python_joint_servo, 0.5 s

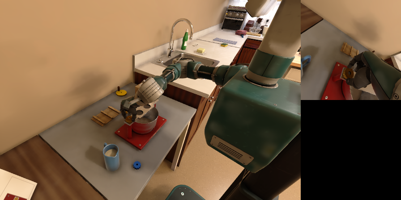R joints 79 12 -89 117 42 -101 99, 440 114 154, 1 1 -100, 100 0 1, 14, tips 8 25 125, 22 64 125, 6 44 71, -10 42 61, -22 41 56. Torso joints 677. Base. Camera 49 450 627, 51 -63 -58, -75 -66 7
arm.servo_j([1.371, 0.211, -1.553, 2.038, 0.733, -1.766, 1.734])
arm.gripper.move(0.014)
arm.move_thumb(0.008, 0.025, 0.125)
arm.move_index(0.022, 0.064, 0.125)
arm.move_middle(0.006, 0.044, 0.071)
arm.move_ring(-0.010, 0.042, 0.061)
arm.move_little(-0.022, 0.041, 0.056)
torso.move(0.677)
base.move(0.000, 0.000, 0.000)

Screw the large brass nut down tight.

arm.servo_j([1.371, 0.210, -1.552, 2.037, 0.733, -1.766, 1.735])
arm.gripper.move(0.020)
arm.move_thumb(0.018, 0.021, 0.124)
arm.move_index(0.014, 0.071, 0.125)
arm.move_little(-0.021, 0.041, 0.055)
